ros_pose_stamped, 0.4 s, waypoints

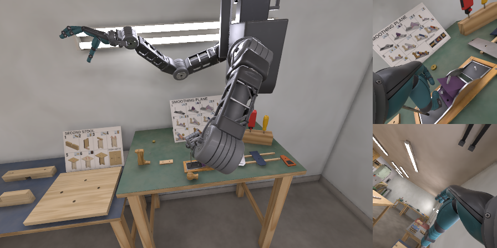R 720 127 648, 75 35 -57, 52 24 82, 96, tips 15 -12 123, 21 106 124, 4 106 125, -13 107 122. L 209 89 52, -5 -3 -100, 2 100 -4, 9, tips 18 -30 106, 18 -64 107, 7 -44 74, -10 -40 66. Base. Camera 188 849 680, 11 -87 -47, -99 -10 -5
right_pose: {position: {x: 0.7201, y: 0.1266, z: 0.6482}, orientation: {x: 0.477, y: 0.747, z: 0.391, w: 0.250}}
right_gripper: {position: 0.0960}
right_thumb: {thumb_x: 0.0150, thumb_y: -0.0121, thumb_z: 0.1231}
right_index: {index_x: 0.0211, index_y: 0.1057, index_z: 0.1242}
right_middle: {middle_x: 0.0040, middle_y: 0.1064, middle_z: 0.1253}
right_ring: {ring_x: -0.0125, ring_y: 0.1067, ring_z: 0.1216}
left_pose: {position: {x: 0.2085, y: 0.0893, z: 0.0517}, orientation: {x: -0.012, y: -0.999, z: 0.018, w: 0.026}}
left_gripper: {position: 0.0092}
left_thumb: {thumb_x: 0.0175, thumb_y: -0.0298, thumb_z: 0.1058}
left_index: {index_x: 0.0178, index_y: -0.0643, index_z: 0.1074}
left_middle: {middle_x: 0.0066, middle_y: -0.0437, middle_z: 0.0738}
left_ring: {ring_x: -0.0097, ring_y: -0.0403, ring_z: 0.0660}
base: {forward: 0.0000, left: 0.0000, turn_left: 0.000}

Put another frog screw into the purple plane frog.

right_pose: {position: {x: 0.7202, y: 0.1266, z: 0.6482}, orientation: {x: 0.477, y: 0.747, z: 0.391, w: 0.250}}
right_thumb: {thumb_x: 0.0149, thumb_y: -0.0120, thumb_z: 0.1231}
right_index: {index_x: 0.0211, index_y: 0.1056, index_z: 0.1242}
right_middle: {middle_x: 0.0039, middle_y: 0.1063, middle_z: 0.1253}
right_ring: {ring_x: -0.0126, ring_y: 0.1067, ring_z: 0.1216}
left_pose: {position: {x: 0.2132, y: 0.0874, z: 0.1429}, orientation: {x: 0.002, y: -0.999, z: 0.020, w: 0.029}}
left_gripper: {position: 0.0106}
left_thumb: {thumb_x: 0.0176, thumb_y: -0.0288, thumb_z: 0.1059}
left_index: {index_x: 0.0179, index_y: -0.0651, index_z: 0.1074}
left_middle: {middle_x: 0.0066, middle_y: -0.0431, middle_z: 0.0736}
left_ring: {ring_x: -0.0097, ring_y: -0.0403, ring_z: 0.0661}
base: {forward: 0.0001, left: 0.0000, turn_left: 0.000}
